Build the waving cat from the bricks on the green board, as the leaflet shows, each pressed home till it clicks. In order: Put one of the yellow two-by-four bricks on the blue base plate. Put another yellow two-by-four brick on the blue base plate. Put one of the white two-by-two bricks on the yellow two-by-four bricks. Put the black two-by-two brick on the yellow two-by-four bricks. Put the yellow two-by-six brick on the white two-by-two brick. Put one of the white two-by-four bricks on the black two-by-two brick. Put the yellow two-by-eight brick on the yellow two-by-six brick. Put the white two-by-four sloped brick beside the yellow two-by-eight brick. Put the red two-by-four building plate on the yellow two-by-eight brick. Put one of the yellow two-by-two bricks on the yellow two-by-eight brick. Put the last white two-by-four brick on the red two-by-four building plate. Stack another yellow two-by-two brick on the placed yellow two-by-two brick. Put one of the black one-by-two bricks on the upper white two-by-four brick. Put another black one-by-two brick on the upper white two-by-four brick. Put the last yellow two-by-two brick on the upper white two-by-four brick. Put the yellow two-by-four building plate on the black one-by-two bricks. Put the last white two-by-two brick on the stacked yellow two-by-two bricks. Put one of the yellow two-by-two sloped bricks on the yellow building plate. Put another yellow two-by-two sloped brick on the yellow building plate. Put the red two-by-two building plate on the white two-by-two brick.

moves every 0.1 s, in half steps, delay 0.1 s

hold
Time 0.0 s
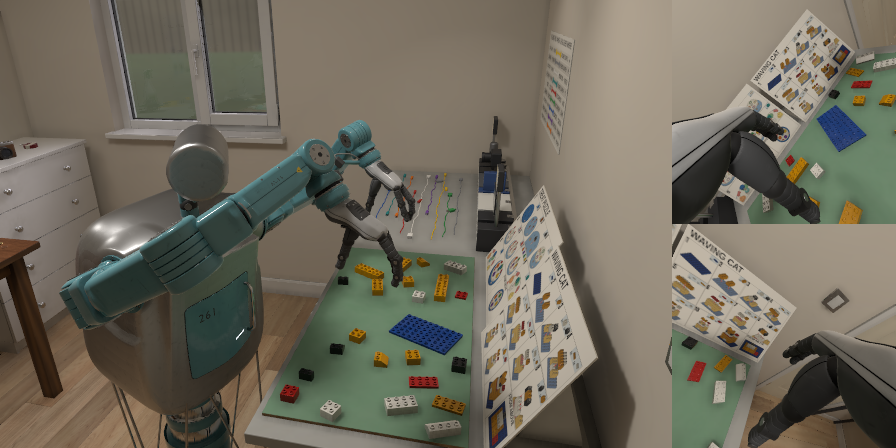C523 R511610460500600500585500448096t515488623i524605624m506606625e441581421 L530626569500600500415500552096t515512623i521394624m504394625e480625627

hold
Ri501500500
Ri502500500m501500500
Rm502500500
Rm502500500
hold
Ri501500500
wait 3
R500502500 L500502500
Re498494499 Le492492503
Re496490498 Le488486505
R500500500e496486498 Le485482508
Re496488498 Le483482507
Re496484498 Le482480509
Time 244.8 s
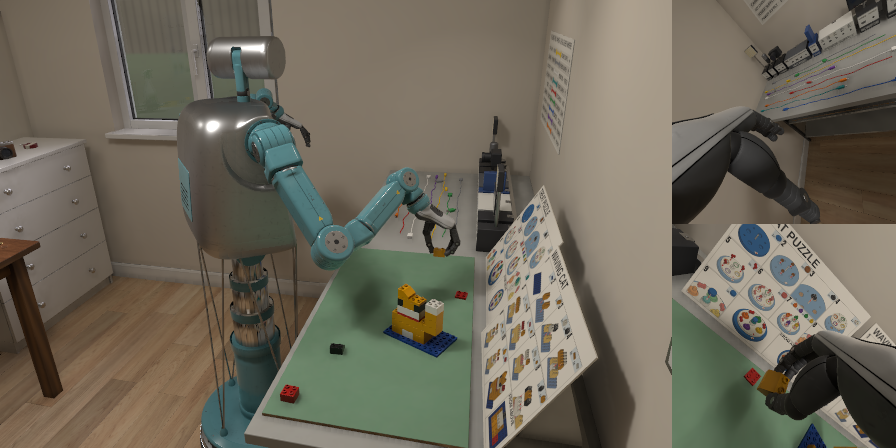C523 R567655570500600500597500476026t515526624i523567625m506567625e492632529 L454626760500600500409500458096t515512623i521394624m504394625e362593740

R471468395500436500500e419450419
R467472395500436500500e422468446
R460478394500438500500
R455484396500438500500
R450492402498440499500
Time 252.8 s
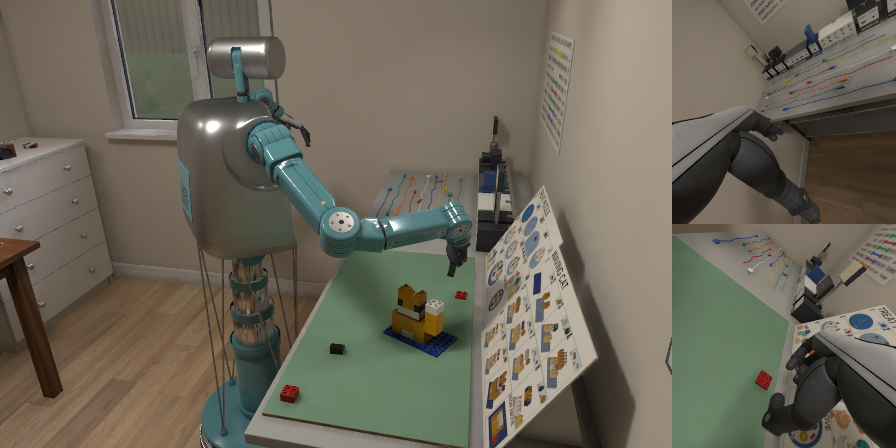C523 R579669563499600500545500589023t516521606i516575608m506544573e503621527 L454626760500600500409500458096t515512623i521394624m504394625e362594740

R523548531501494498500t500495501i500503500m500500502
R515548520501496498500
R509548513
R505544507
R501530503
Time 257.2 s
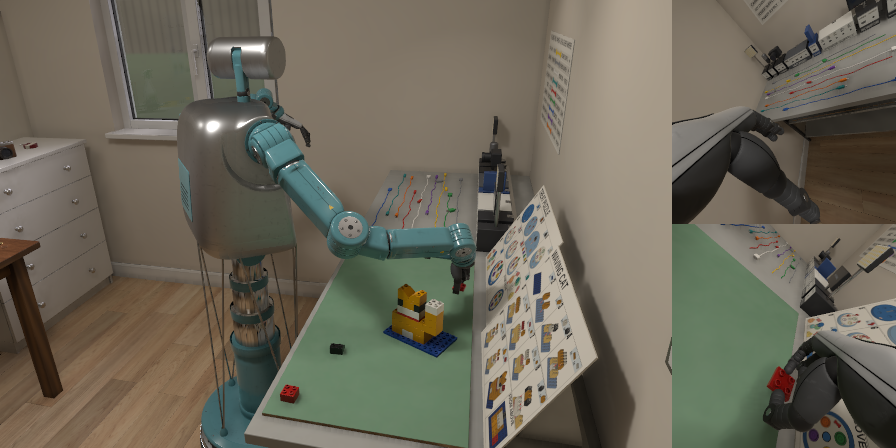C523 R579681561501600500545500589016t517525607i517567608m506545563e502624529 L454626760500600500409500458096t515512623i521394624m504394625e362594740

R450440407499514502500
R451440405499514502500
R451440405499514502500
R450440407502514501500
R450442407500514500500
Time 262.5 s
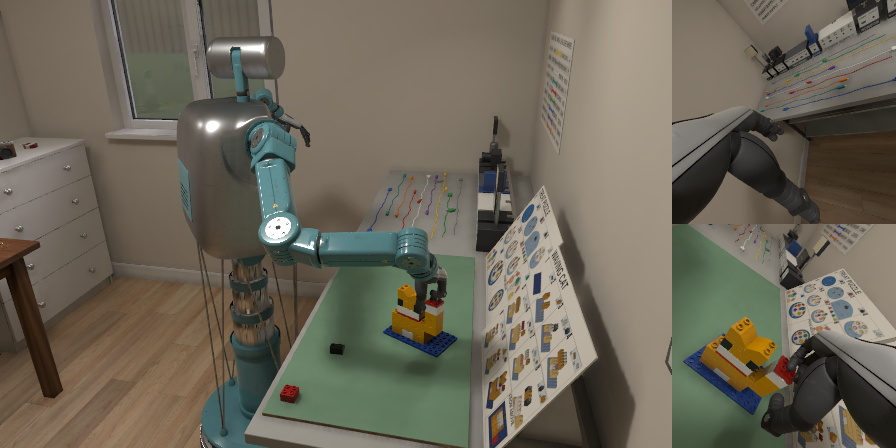C523 R550662508500600500567500574023t517520606i517572606m506544574e468615506 L454626760500600500409500458096t515512623i521394624m504394625e362594740

R497524496
R497520496i499502503
R497510496i499503504
R497498496
R499486497i499503504
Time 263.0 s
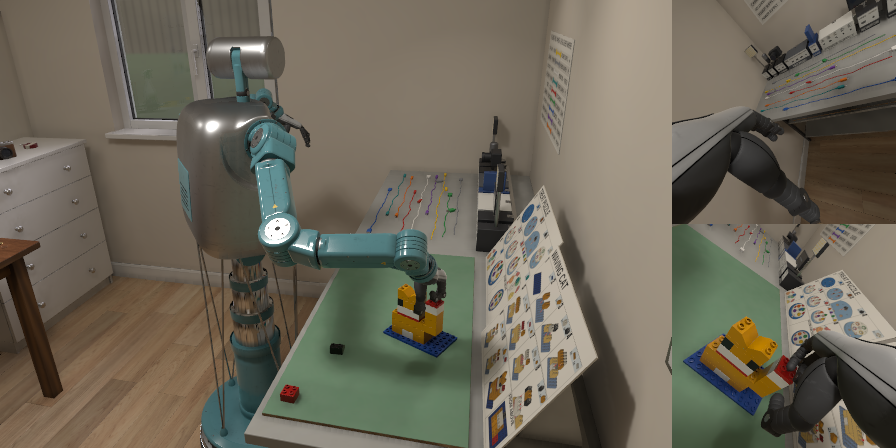C523 R549662508500600501567499575023t517520606i517573606m506544574e468615506 L454626760500600500409500458096t515512623i521394624m504394625e362594740

R501480498i499502503
R500482500
Ri500499499
Ri501498498
hold
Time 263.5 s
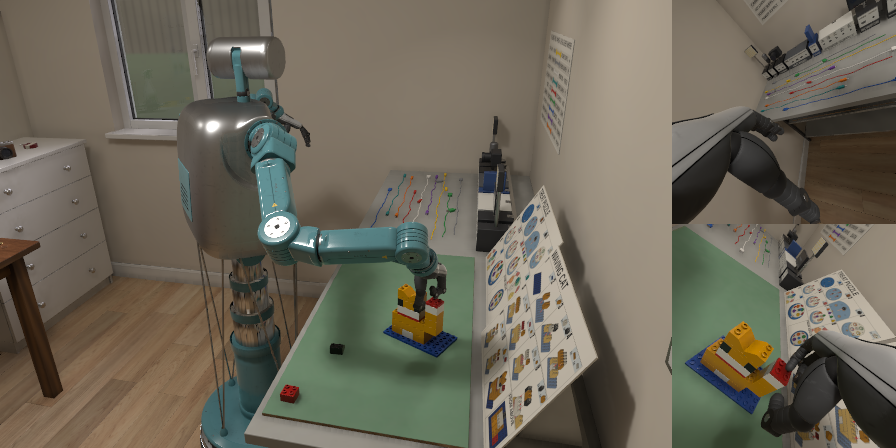C523 R549659507499600500567501574024t517520606i516574609m506544574e468614505 L454626760500600500409500458096t515512623i521394624m504394625e362594740

hold
R499502502i500500499
R498506504
R498514504
R499520502
R500520500
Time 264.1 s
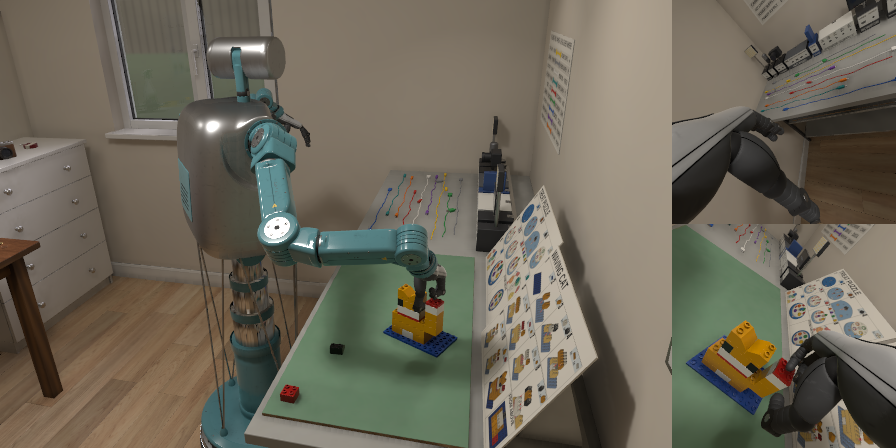C523 R549661508499600500567501574023t517520606i517573607m506544574e468614506 L454626760500600500409500458096t515512623i521394624m504394625e362594740

R500516500
R497518501500500500500i500501501
R496522500
R496522500i499502503
R496520500
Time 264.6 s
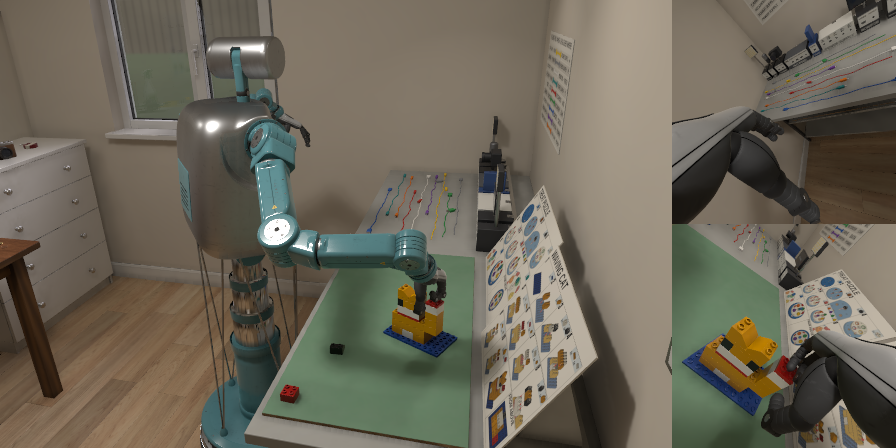C523 R549662508501600501567499574023t517520606i517572605m506544574e468616506 L454626760500600500409500458096t515512623i521394624m504394625e362593740

R496508500i499503504
R494498499
R496488500i499504504e497486492
R497480501
R499482502
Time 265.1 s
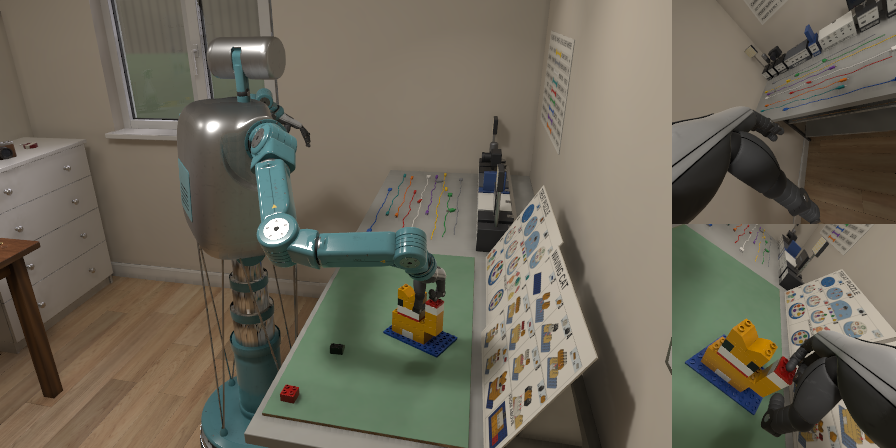C523 R549661508500600500567500574024t517520606i516575609m506544574e467615506 L454626759500600500409500458096t515512623i521394624m504394625e362594740

Ri500499498
hold
R501500498i501498498
Ri500499499
R500490500
R500476500
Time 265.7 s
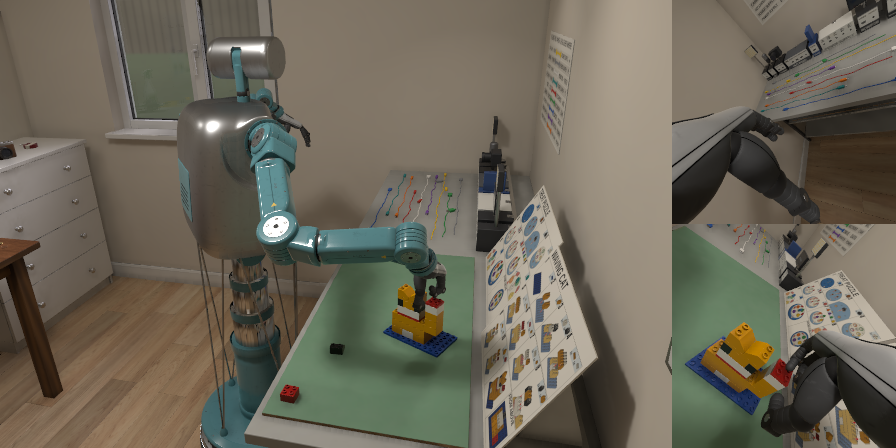C523 R549659508499600500567501574023t517520606i516574608m506544574e467614505 L454626760500600500409500458096t515512623i521394624m504394625e362594740

R497468496500502500500
R493470488500508500500
R483470472500520500500t499494503i499506502
R470466452500534500500t499489510i499512510
R457458433500546500500t499487515i499513517
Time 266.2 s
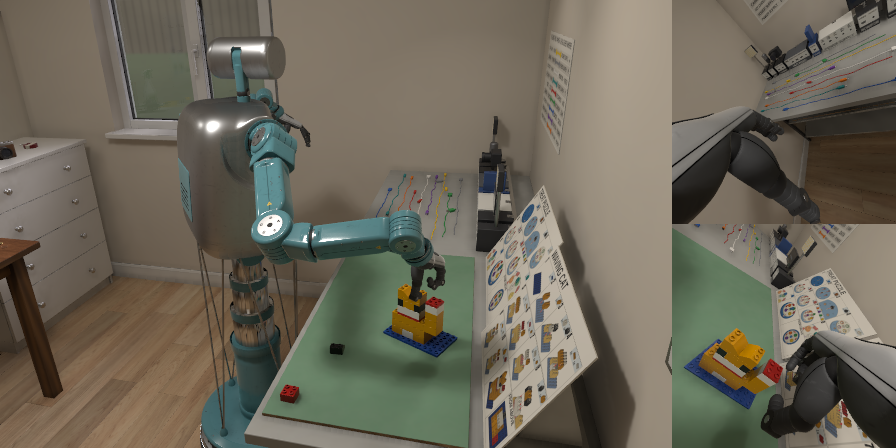C523 R546651504499600500574501567028t516517608i516577609m506544574e465612504 L454626760500600500409500458096t515512623i521394624m504394625e362594740

R450454420500556500500t499483514i500516514
R449454417500558500500t502482509i500516507
R452456421500554500500t501488503
R460462436500544500500t500495501
R471472455500532500500t498498500
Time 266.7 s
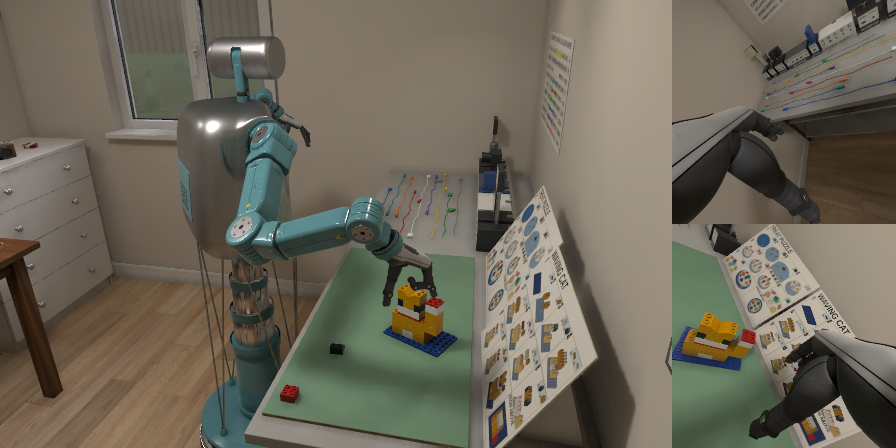C523 R534639484500600501597500526064t517494624i515601625m506544574e452613504 L454626760500600500409500458096t515512623i521394624m504394625e362594740

R483486472500520500500e483492498
R493494488
hold
R502500501
hold
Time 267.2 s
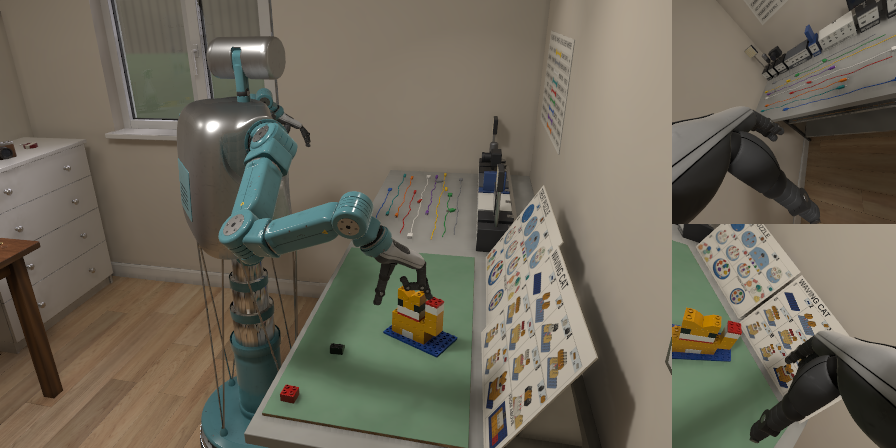C523 R531636479500600501599500514064t515492624i515600626m506544574e449612504 L454626760500600500409500458096t515512623i521394624m504394625e362594740

hold
hold
hold
hold
hold
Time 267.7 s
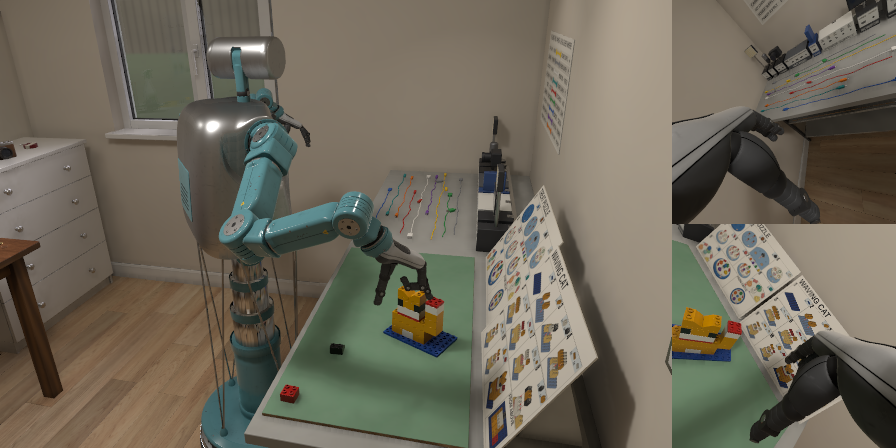C523 R531636479500600501599500514064t515492624i515600626m506544574e449612504 L454626760500600500409500458096t515512623i521394624m504394625e362594740

done
